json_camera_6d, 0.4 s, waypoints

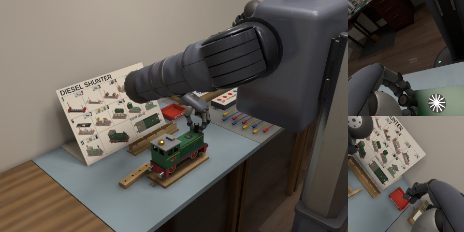R 182 -215 1319, 0 88 47, -93 -18 32, 78, tips 15 0 124, 24 93 126, 7 93 126, -10 40 66, -21 39 59. L 83 42 1258, 0 88 47, -96 -14 26, 16, tips 17 -31 124, 23 -64 126, 5 -60 125, -10 -42 56, -22 -42 51. Base. Camera 774, 0 -88 -48
{"right": {"position": [0.182, -0.215, 1.319], "rotation": [-0.368, 0.441, -0.819, -0.930, -0.176, 0.323], "gripper": 0.078, "thumb": [0.015, 0.000, 0.124], "index": [0.024, 0.093, 0.126], "middle": [0.007, 0.093, 0.126], "ring": [-0.010, 0.040, 0.066], "little": [-0.021, 0.039, 0.059]}, "left": {"position": [0.083, 0.042, 1.258], "rotation": [-0.295, 0.455, -0.840, -0.956, -0.136, 0.261], "gripper": 0.016, "thumb": [0.017, -0.031, 0.124], "index": [0.023, -0.064, 0.126], "middle": [0.005, -0.060, 0.125], "ring": [-0.010, -0.042, 0.056], "little": [-0.022, -0.042, 0.051]}, "base": [0.000, 0.000, 0.000]}

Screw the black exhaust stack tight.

{"right": {"position": [0.182, -0.214, 1.318], "rotation": [-0.360, 0.444, -0.820, -0.933, -0.174, 0.315], "gripper": 0.078, "thumb": [0.015, 0.000, 0.124], "index": [0.024, 0.093, 0.126], "middle": [0.007, 0.093, 0.126], "ring": [-0.010, 0.040, 0.065], "little": [-0.021, 0.039, 0.059]}, "left": {"position": [0.083, 0.047, 1.259], "rotation": [0.164, 0.468, -0.868, -0.987, 0.081, -0.142], "gripper": 0.027, "thumb": [0.016, -0.025, 0.124], "index": [0.023, -0.068, 0.126], "middle": [0.006, -0.067, 0.125], "ring": [-0.010, -0.041, 0.064], "little": [-0.021, -0.039, 0.056]}, "base": [0.000, 0.000, 0.000]}
